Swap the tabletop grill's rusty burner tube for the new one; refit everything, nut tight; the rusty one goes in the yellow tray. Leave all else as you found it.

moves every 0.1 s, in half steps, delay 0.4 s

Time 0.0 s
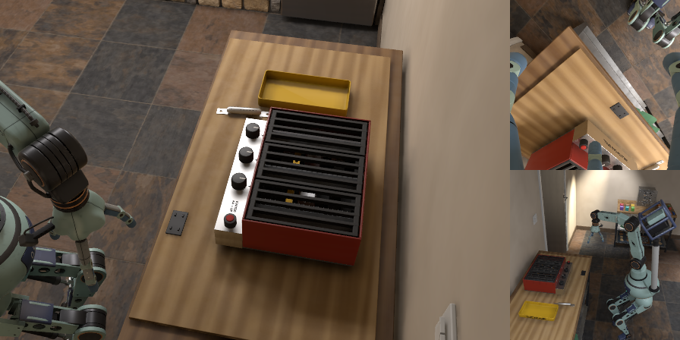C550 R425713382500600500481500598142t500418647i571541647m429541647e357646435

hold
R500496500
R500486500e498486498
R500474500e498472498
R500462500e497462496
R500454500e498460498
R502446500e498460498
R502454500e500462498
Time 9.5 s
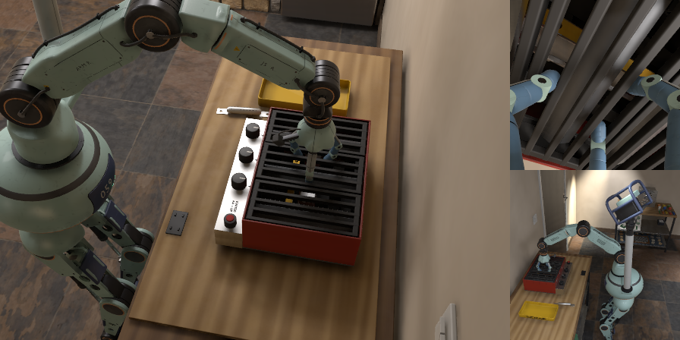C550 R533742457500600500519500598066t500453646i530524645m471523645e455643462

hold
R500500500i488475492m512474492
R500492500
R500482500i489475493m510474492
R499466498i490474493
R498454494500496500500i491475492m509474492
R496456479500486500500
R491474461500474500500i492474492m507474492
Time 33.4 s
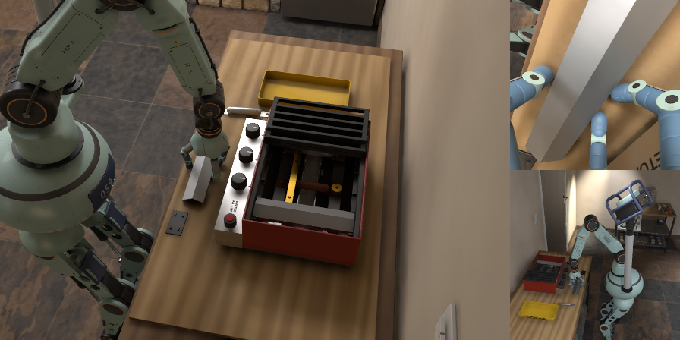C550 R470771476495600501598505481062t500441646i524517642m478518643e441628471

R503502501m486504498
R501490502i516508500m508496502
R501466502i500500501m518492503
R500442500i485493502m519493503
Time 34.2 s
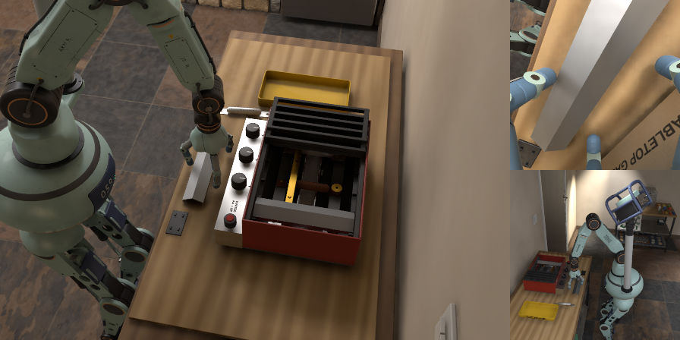C550 R470763476495600501598505481103t500448646i560533646m449529646e435622471

R545424456498536501500t500504500i495498500
R563432439497552499500t500501500m503498500
R578450425497562499500t500504500
R585470418496568498500t500502500i496498500m504498500
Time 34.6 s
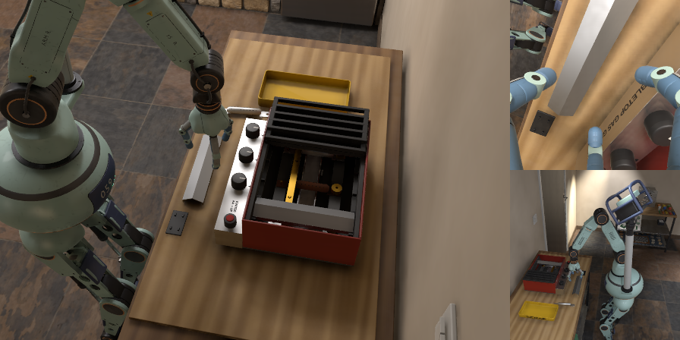C550 R472747474496600501597504476090t500448646i547526646m455527647e424616469

R590488415496572498500
R588498416496570498500t500502500
R589502417496570498500t500501500i501501500m498501500
R589502417496570498500i502501500
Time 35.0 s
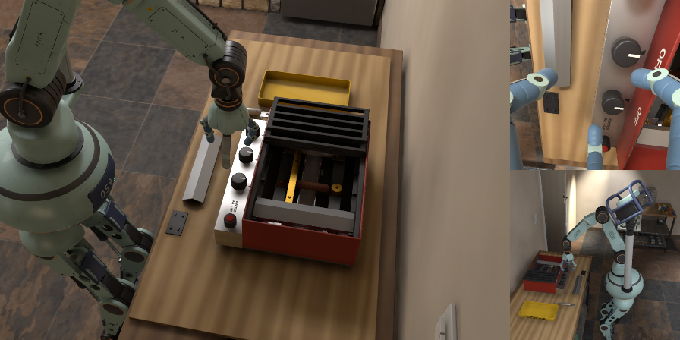C550 R489733458497600501575503434082t500450646i542524646m458524647e424616463

R588506419498570497500
R586512420498568497500
R572522431498556497500
R556530447498544497500
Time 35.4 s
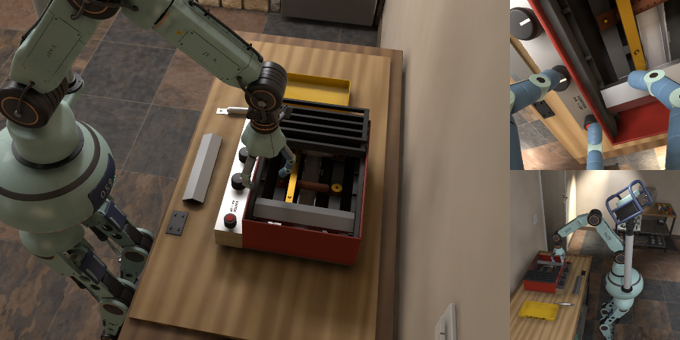C550 R506733442497600501537502407078t500452646i540524646m460523647e434623458

R536528467498528497500
R519520485499514498500
R507510496499506498500
R502504499
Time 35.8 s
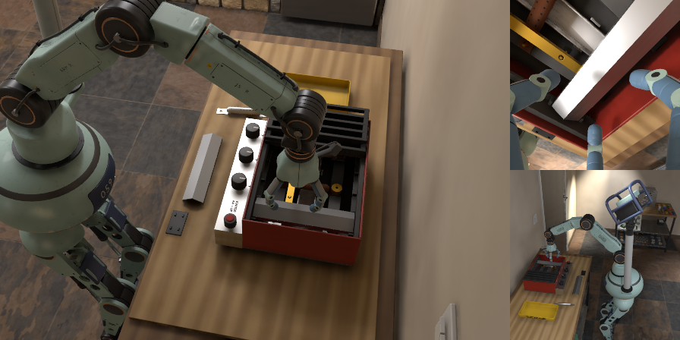C550 R524737425499600501488501401081t500452646i542524646m458524647e449639448

hold
hold
R500506500
R503512501
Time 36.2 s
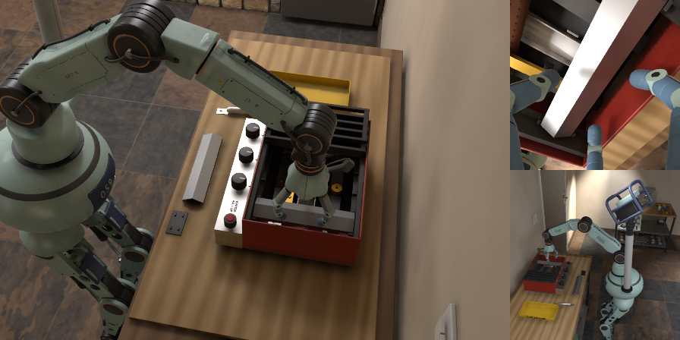C550 R527740423500600501481501402081t500452646i542524646m458524647e451643446

R503522501
R503530501
R500534500
R500532500
R500524500
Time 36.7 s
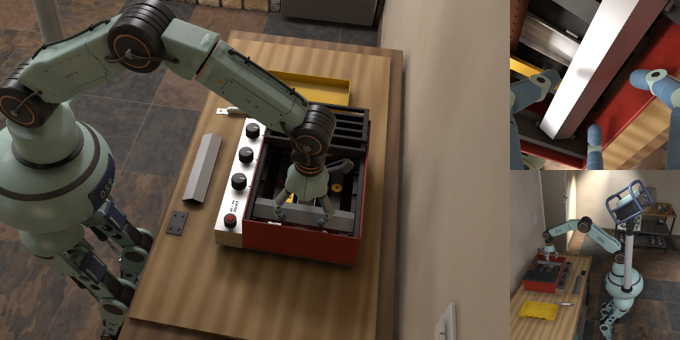C550 R527741423500600500481500402081t500452646i542524646m458524647e451643446

R500514500
hold
R500502500
Rt500505500i496497500m504497500
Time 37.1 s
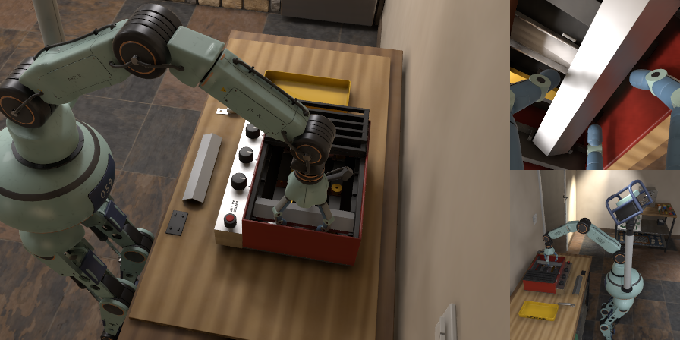C550 R527748423500600500481500402081t500452646i542524646m458524647e453646446

hold
Rt500505500i496498500m504498500
Rt500499500i499500500m504498500
Rt500499500m504497500
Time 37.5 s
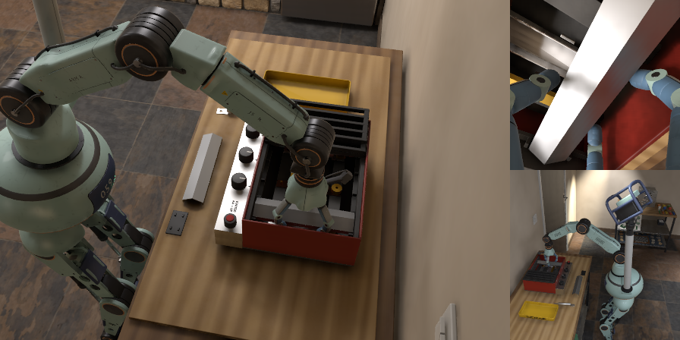C550 R527749423500600500481500402080t500452646i542524646m458524647e454647446

Ri501500500m504497500
Rt500506499i494496499m506496499
Rt500519496i478487494m520488494
Rt500530492i466480486m532481486
Rt500533489i467479484m532478483
Rt500538486i476478486m525477485
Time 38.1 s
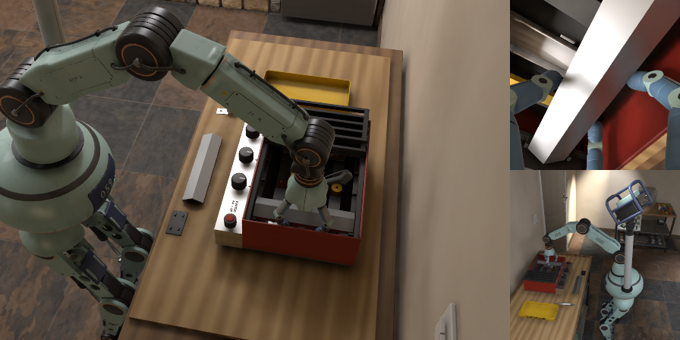C550 R527749423500600500481500402073t500453647i539523647m464521647e454647446

Rt500537488i480480488m521479487
Rm518480488
hold
hold
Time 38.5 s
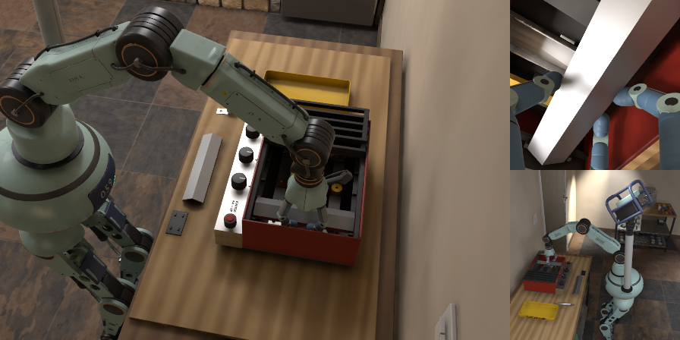C550 R527750423500600500481500402046t500455646i516519641m484519641e454647446

R500496500
R500492500
R500482500
R500472500
R500458500
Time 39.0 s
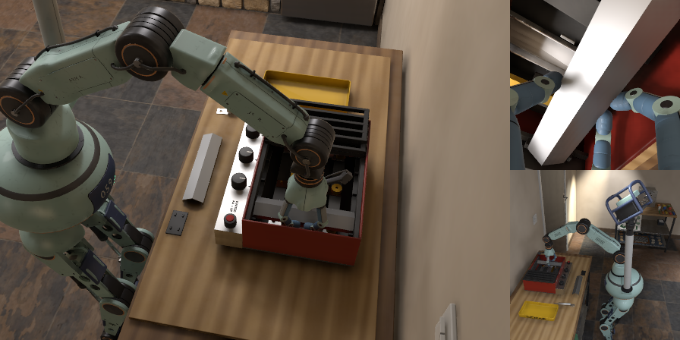C550 R527749423500600500481500402043t500456646i512519640m488519641e454647446

R499446498
R498444497
R497448492
R492466477
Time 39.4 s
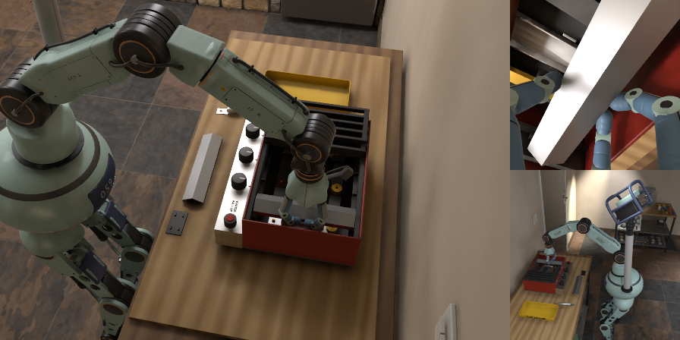C550 R527745423500600500481500402043t500456646i511519640m489519641e453645446

R485484455503500501500
R475494425
R467498402504500499500
R464508394504500499500
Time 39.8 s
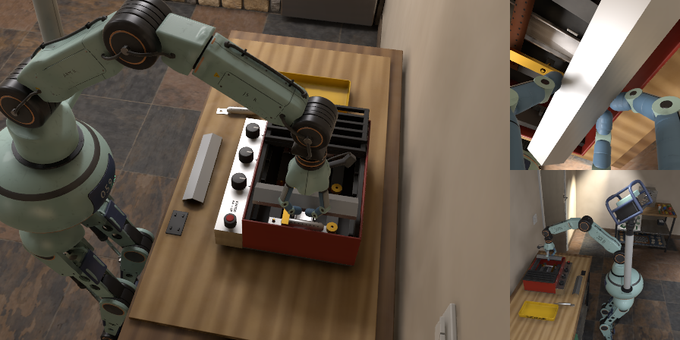C550 R526733420500600500481500402043t500456646i511519640m489519641e449640446

R466520400503500501500
R475542421502500499500
R483562444502500499500
R489578469
